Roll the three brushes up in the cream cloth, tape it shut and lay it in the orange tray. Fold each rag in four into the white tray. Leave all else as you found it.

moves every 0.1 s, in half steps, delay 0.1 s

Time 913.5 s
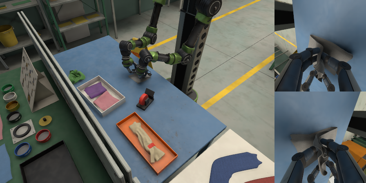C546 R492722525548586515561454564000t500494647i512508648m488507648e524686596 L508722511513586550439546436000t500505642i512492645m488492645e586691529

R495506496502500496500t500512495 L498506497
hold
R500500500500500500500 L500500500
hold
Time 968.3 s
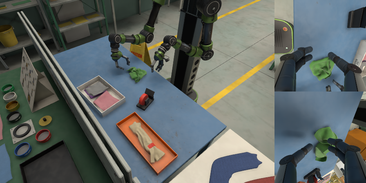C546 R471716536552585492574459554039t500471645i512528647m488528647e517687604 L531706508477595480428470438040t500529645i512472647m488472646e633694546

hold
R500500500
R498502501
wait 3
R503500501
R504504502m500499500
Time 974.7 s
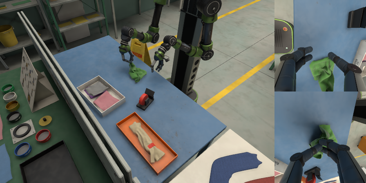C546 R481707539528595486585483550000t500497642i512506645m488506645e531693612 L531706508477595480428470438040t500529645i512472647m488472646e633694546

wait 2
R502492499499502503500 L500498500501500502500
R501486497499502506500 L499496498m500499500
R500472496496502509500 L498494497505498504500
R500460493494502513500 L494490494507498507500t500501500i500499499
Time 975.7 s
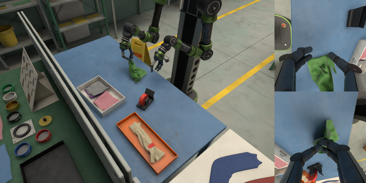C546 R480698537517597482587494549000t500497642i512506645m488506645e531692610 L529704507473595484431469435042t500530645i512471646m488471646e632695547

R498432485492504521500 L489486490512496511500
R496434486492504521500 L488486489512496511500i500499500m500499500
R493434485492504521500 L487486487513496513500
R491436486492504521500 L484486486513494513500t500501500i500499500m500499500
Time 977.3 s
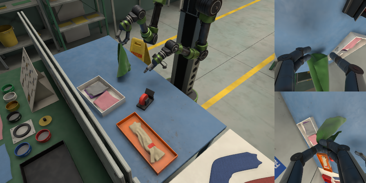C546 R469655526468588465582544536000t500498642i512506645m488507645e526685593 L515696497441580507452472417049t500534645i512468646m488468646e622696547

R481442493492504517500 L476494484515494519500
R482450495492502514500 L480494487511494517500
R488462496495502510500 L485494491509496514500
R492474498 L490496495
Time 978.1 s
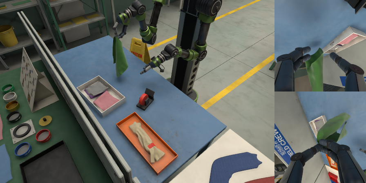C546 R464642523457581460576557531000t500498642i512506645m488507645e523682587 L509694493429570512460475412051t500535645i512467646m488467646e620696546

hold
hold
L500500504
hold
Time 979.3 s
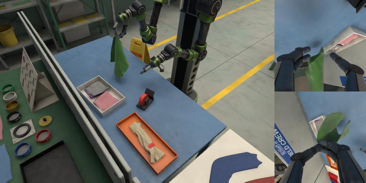C546 R464642523456580460576557531000t500498642i512506645m488507645e523682588 L509694493429570512460475412051t500535645i512467646m488467646e620696546

hold
hold
hold
hold
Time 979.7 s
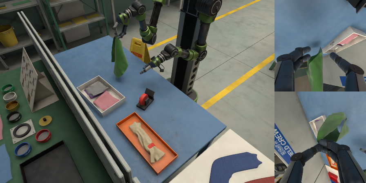C546 R464642523456580460576557531000t500498642i512506645m488507645e523682588 L509694493429570512460475412051t500535645i512467646m488467646e620696546

hold
hold
hold
hold
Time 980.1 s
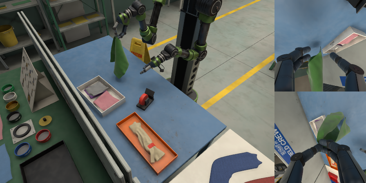C546 R464642523456580460576557531000t500498642i512506645m488507645e523682588 L509694493429570512460475412051t500535645i512467646m488467646e620696546

hold
hold
hold
hold
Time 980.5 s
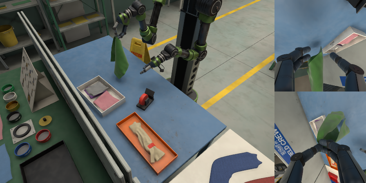C546 R464642523456580460576557531000t500498642i512506645m488507645e523682588 L509694493429570512460475412051t500535645i512467646m488467646e620696546

hold
hold
hold
hold
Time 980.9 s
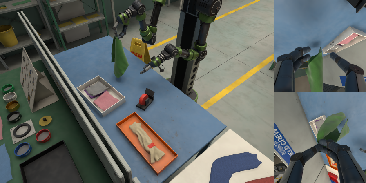C546 R464642523456580460576557531000t500498642i512506645m488507645e523682588 L509694493429570512460475412051t500535645i512467646m488467646e620696546

hold
hold
hold
hold
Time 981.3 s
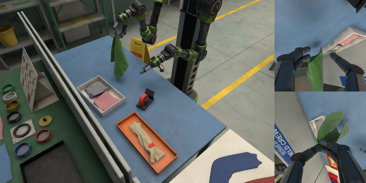C546 R464642523456580460576557531000t500498642i512506645m488507645e523682588 L509694493429570512460475412051t500535645i512467646m488467646e620696546

hold
hold
hold
hold
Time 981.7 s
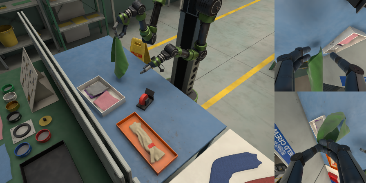C546 R464642523456580460576557531000t500498642i512506645m488507645e523682588 L509694493429570512460475412051t500535645i512467646m488467646e620696546

hold
hold
hold
hold
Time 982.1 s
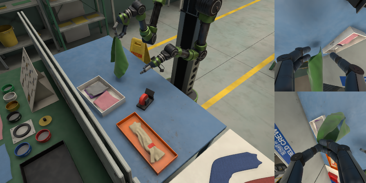C546 R464642523456580460576557531000t500498642i512506645m488507645e523682588 L509694493429570512460475412051t500535645i512467646m488467646e620696546

hold
hold
hold
hold
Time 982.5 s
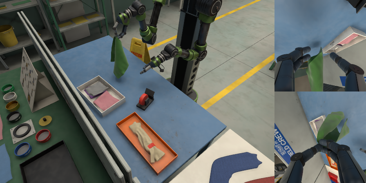C546 R464642523456580460576557531000t500498642i512506645m488507645e523682588 L509694493429570512460475412051t500535645i512467646m488467646e620696546

hold
hold
hold
hold
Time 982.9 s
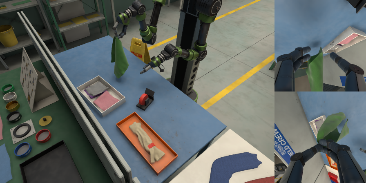C546 R464642523456580460576557531000t500498642i512506645m488507645e523682588 L509694493429570512460475412051t500535645i512467646m488467646e620696546

hold
hold
hold
hold
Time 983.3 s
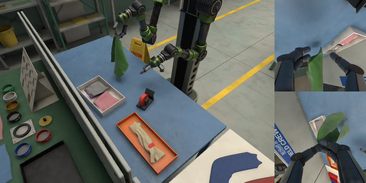C546 R464642523456580460576557531000t500498642i512506645m488507645e523682588 L509694493429570512460475412051t500535645i512467646m488467646e620696546

hold
hold
hold
hold
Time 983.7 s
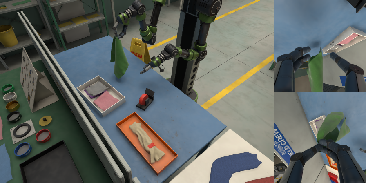C546 R464642523456580460576557531000t500498642i512506645m488507645e523682588 L509694493429570512460475412051t500535645i512467646m488467646e620696546

R500498500500504500500 L501500502
R501498497497508499500 L499500503501498502500
R499498491496514498500 L497502502505494504500
R498498485492520495500 L495502503507488507500
R495496482491526494500 L495504503508484509500
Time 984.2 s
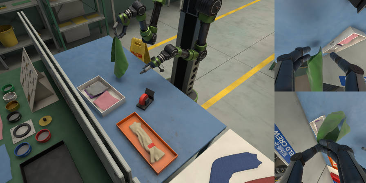C546 R464642523455580461578557527000t500498642i512506645m488507645e524682587 L508695493429569512462475411051t500535645i512467646m488467646e620696546

R494496480490530495500 L494504506511482510500
R493494478490532495500 L494504506512482511500
R492496477489534493500 L493504504512482511500
R492496477489534493500 L493504504512482511500
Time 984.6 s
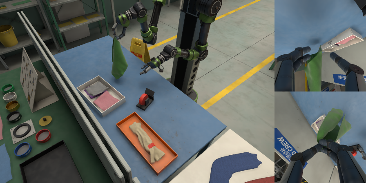C546 R462641518452580464583554509000t500498642i512506645m488507645e524679582 L507696494423564508473479406051t500535645i512467646m488467646e623696547

R492496477489534493500 L493504504512480511500
R492496477489534493500 L492504505512480511500
R492496477489534493500 L492504505512482511500
R492496477488534496500 L492506505511482510500
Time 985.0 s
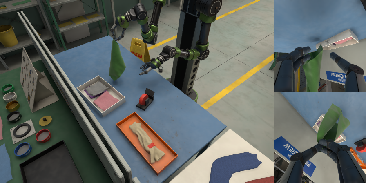C546 R461641514449580469586550488000t500498642i512506645m488506645e525675576 L505696494418558503486485402051t500535645i512467646m488467646e625696548

R493496478486532497500 L493506507509482511500
R495496477485532498500 L491504508507484512500
R493498478483530499500 L491504508507484512500
R493498478481530500500 L491504508506484513500
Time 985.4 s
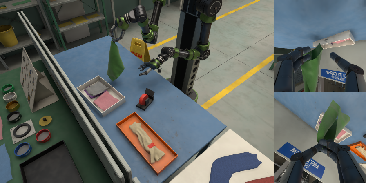C546 R459641510445579472583547470000t500498642i512506645m488506645e525671571 L504697494415553498495490401051t500535645i512467646m488467646e627695548

R493500478481530500500 L491506508506484513500
R493500478479530501500 L489504509506486513500
R493498478479530501500m500490496 L489504509506486513500
R493498478479530501500 L489504509505486511500
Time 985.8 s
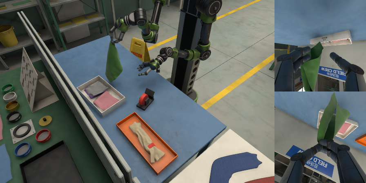C546 R458641506440576474576543451000t500498642i512506645m488506645e525668568 L502698495412547492505493400051t500535645i512467646m488467646e628695548

R493498478479530501500 L491506508503486512500
R493500478481530503500i500490496m500490495 L491504508503486512500
R493500478481530503500t500509495 L491504508504486514500
R494498480482528502500 L489504509505488511500
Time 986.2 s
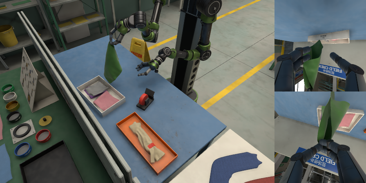C546 R456641501435572477563535431000t500498642i512506645m488506646e525664564 L500699496409540485515497401051t500535645i512467646m488467646e629695547

R495498482482524502500 L490502506505488511500
R497498488487518501500 L494502506503492508500
R497500492491512501500 L496500505502494506500
R499498498
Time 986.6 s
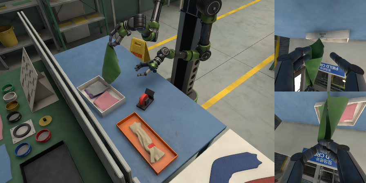C546 R455641498431569479553529420000t500498642i512505645m488506645e525660561 L498700497408535480521500402051t500535645i512467646m488467646e628695546

hold
hold
hold
hold
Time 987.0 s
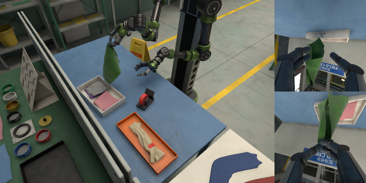C546 R455641498430569480552528419000t500498642i512505645m488506645e525660560 L498700497408534480522501402051t500535645i512467646m488467646e628695546

hold
R500498504
R499498506
hold
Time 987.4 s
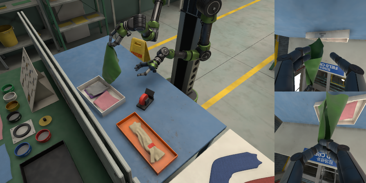C546 R455641498431569480552528419000t500498642i512505645m488506645e525660560 L498700497408534480522501402051t500535645i512467646m488467646e628695546

R500498504
hold
hold
hold
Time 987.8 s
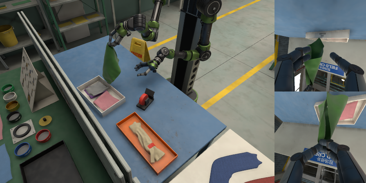C546 R455641498431569480552528419000t500498642i512505645m488506645e525660560 L498700497408534480522501402051t500535645i512467646m488467646e628695546

hold
hold
hold
hold
hold
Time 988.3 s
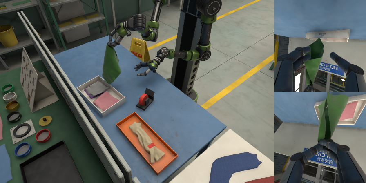C546 R455641498431569480552528419000t500498642i512505645m488506645e525660560 L498700497408534480522501402051t500535645i512467646m488467646e628695546

hold
hold
hold
hold
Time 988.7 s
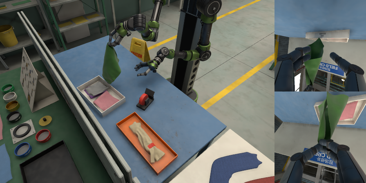C546 R455641498431569480552528419000t500498642i512505645m488506645e525660560 L498700497408534480522501402051t500535645i512467646m488467646e628695546

hold
L496498505
L491498508498498501500
L482496513499496503500
L472494520499496506500t500499500
L462492526499494506500t500500501
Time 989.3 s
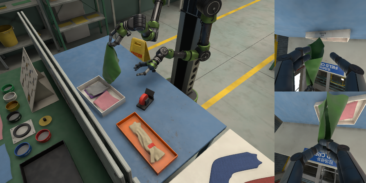C546 R455641498431569480552528419000t500498642i512505645m488506645e525660560 L496699498408533478523501403051t500535645i512467646m488467646e627696545

L457490529497494507500t500499500
L455490533497492507500i500501500
L453490534498492508500i500500501
L452490533498492508500i500501500m500501500
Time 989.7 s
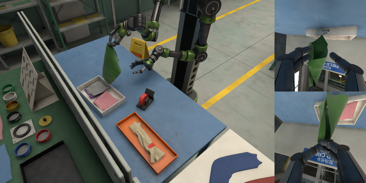C546 R455641498431569480552528419000t500498642i512505645m488506645e525660560 L489698503408529474527500404050t500534645i512467646m488467646e621696543

L454492532498494508500m500500501
L453492530497494507500m500501500
L453492527497494507500
L451494524499494506500t500496500i500503500m500503500
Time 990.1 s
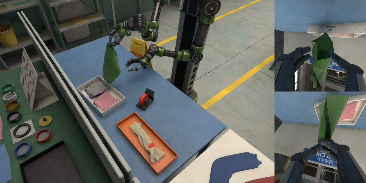C546 R455641498431569480552528419000t500498642i512505645m488506645e525660560 L481697507408525470531501405049t500534645i512467646m488467647e613696542

L451496517499496506500t500500501i500500501m500501500
L450498510t500495500i500504500m500504500
L451502500499498503500t500498500
L451504493t500494498i500504499m500504499
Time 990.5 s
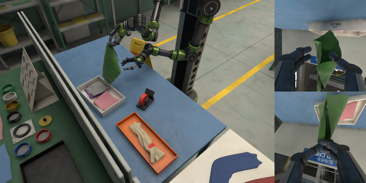C546 R455641498431569480552528419000t500498642i512505645m488506645e525660560 L472696510408522467534501406044t500531646i512469647m488470647e604696543

L451506486t500498500i500503500m500503500
L454504484t500495499i500503499m500503499
L460504485t500499501i500502501m500502501
L470502490t500496500i500503500m500503500
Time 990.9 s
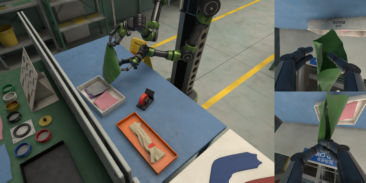C546 R455641498431569480552528419000t500498642i512505645m488506645e525660560 L463697507408521467534501406036t500526645i512473646m488473646e595694543

L481500493t500501501i500501501m500500501
L491500496
hold
hold
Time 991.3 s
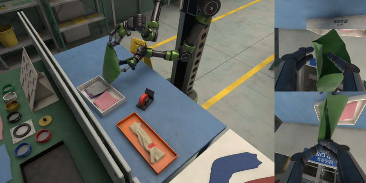C546 R455641498431569480552528419000t500498642i512505645m488506645e525660560 L460698506408521467534501406035t500526646i512474647m488474647e591693542

hold
Lt500497500i500503500m500504500
Lt500495499i500504499m500504499
Lt500497500i500503500m500503500
hold
Lt500497500i500503500m500504500
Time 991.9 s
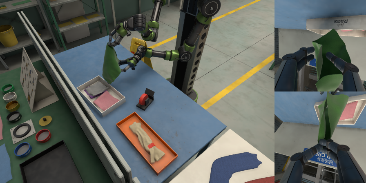C546 R455641498431569480552528419000t500498642i512505645m488506645e525660560 L460698506408521467534501406029t500523646i512477647m488477647e591693542

Lt500496499i500503499m500503499
Lt500498500i500503500m500503500
Lt500495498i500505499m500504499
Lt500498500i500503500m500502500
Lt500497500
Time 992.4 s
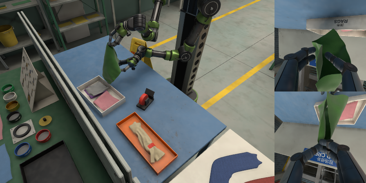C546 R455641498431569480552528419000t500498642i512505645m488506645e525660560 L460698506408521467534501406022t500520645i512481646m488480646e591693542

Lt500493498i500505498m500505498
Lt500499500i500501500m500501500
Lt500495498i500505499m500505499
Lt500500502i500502502m500502502
Li500502501
